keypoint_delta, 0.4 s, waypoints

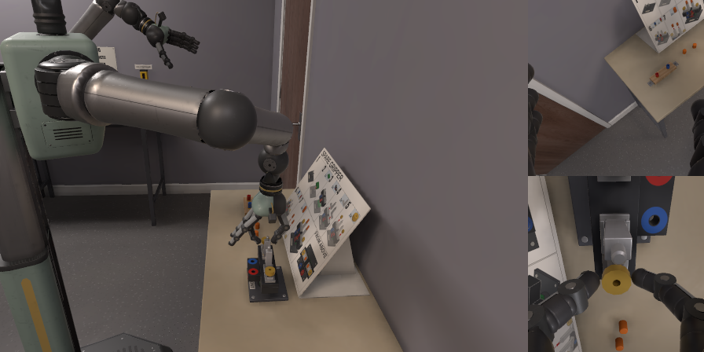R 24 551 806, -4 100 0, -99 -4 -15, 27, tips 0 -23 145, 23 96 134, 0 21 146, -23 88 141. L -296 130 1353, 80 57 -20, -47 38 -80, 126, tips 0 76 145, 23 -74 147, 0 -74 147, -23 -74 147. Camera 657, 1 41 91, 100 -3 0

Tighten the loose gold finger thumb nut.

R500499502498501515502501477t500500500i500505496m500500500r500513490 L500500500500499500500499500
